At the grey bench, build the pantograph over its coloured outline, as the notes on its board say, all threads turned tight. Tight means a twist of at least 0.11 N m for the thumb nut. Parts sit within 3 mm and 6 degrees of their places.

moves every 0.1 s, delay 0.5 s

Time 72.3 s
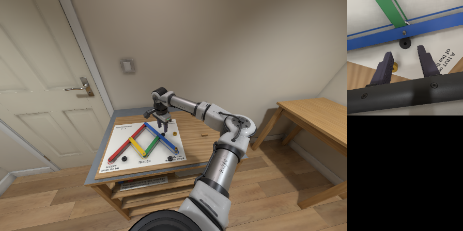C538 R482626376499600501430499571044e552570317

R500514500
R500509500
R500505500
hold
hold
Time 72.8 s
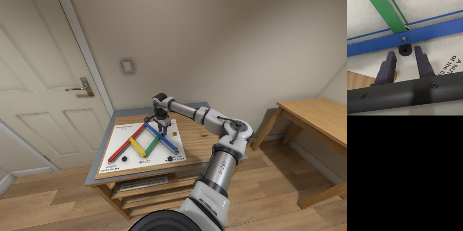C538 R482635376500600501430499571034e552575317

R501499500500500500485
hold
hold
hold
hold
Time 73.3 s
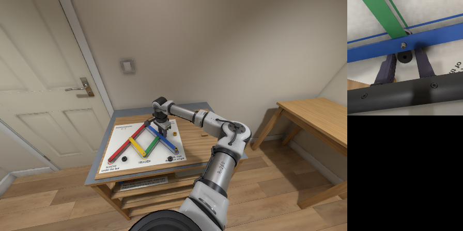C538 R482639376500600501430499571034e552578317

hold
R500500500500500500493
R500500500500500500504
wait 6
R500495500
R499489500500499500500
R498480499500493500500
R497474498500485500500
R494475496500474500500
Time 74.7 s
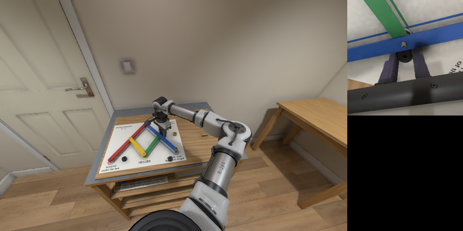C538 R482639376499600501430499571025e552577317

R492482494500465500500
R491490493500463500500
R492496494500466500500
R494500496500473500500
R496502497500480500500
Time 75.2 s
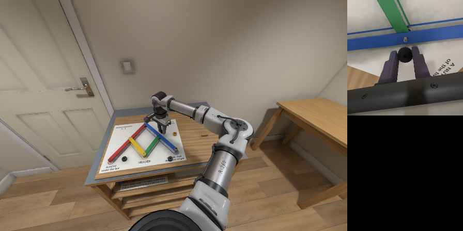C538 R481630375499600501420499560025e552574317

R497505498500489500500
R499507499500495500500
hold
R500502500
R500500500500500500500
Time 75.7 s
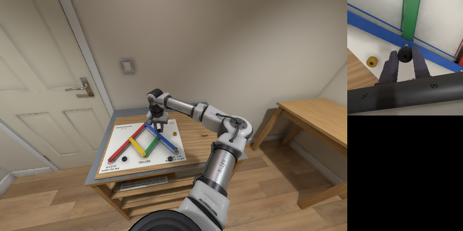C538 R477626372499600501400499506025e551572318

hold
R500500500
R499501499
R499503499
R499506499
R499508500
R500507500
R500504500
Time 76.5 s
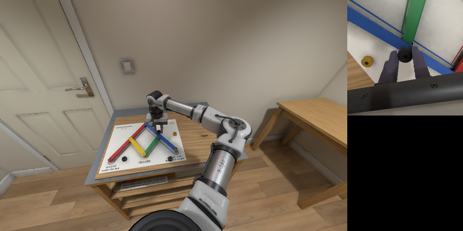C538 R477628372499600501400499498025e551573318

hold
R500501500
hold
hold
R500501500500524499500
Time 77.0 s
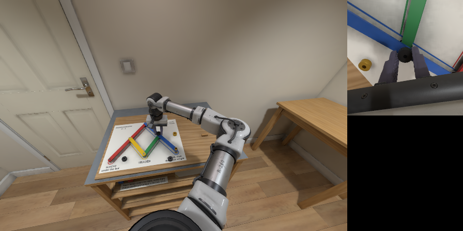C538 R476631371499600501400499498025e551575318

R500501500500548499500
R500501500501559500500
R500501500501560500500
R500501500500560500500e500500500
R500501500500560500500
R500501500500560500500
R500501500500560500500
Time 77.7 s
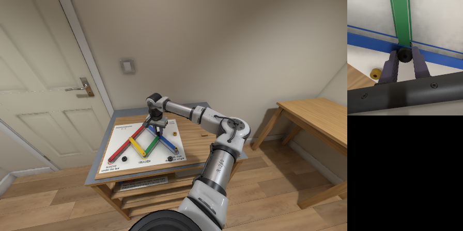C538 R476632371500600501409500541025e551574319

R500501500500561500500
R500501500501560500500
R500501500501560500500
R500501500500560500500
R500501500500560500500
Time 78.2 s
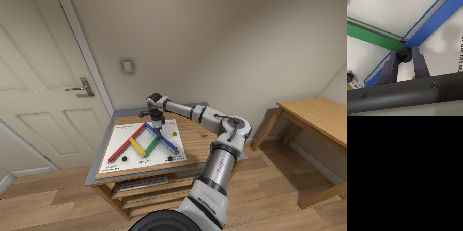C538 R476632371500600501494499600025e551572318

R500501500500560500500
R500501500501560500500
R500501500501560500500
R500501500500560500500
R500501500500560500500e498494500
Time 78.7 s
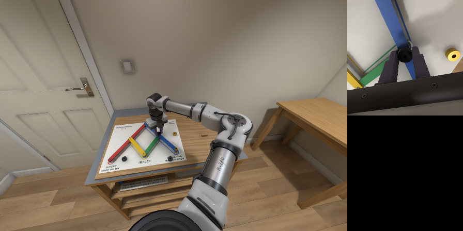C538 R476632372500600501586500551025e550569318

R500501500500560500500
R500501500500560500500
R500501500500560500500
R500501500501556500500
R500501500501536500500
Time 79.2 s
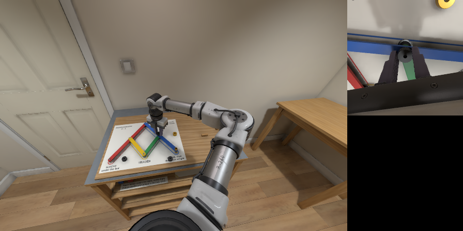C538 R476632372500600501585501447025e550565318

R500501500500514500500
hold
hold
R500501501500500500510
R500501501500500500508
